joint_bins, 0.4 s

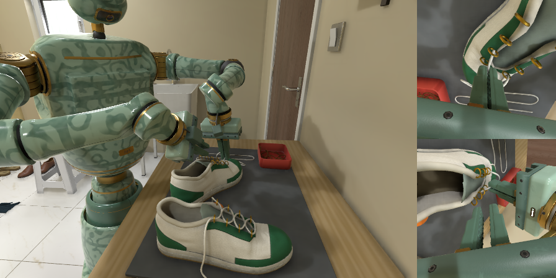R joints 83 32 -76 97 119 -59 49, 516 25 159, 1 79 -61, -36 57 74, 10. L joints 98 26 -94 96 -138 117 -40, 511 132 99, 3 20 -98, -94 -32 -9, 2. Torso joints 266. Base. Camera 871 -385 406, -59 72 -37, 77 64 0

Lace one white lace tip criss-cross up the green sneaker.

128 117 128 111 135 123 123 24 117 125 141 129 116 143 202 0 128 128 128 128
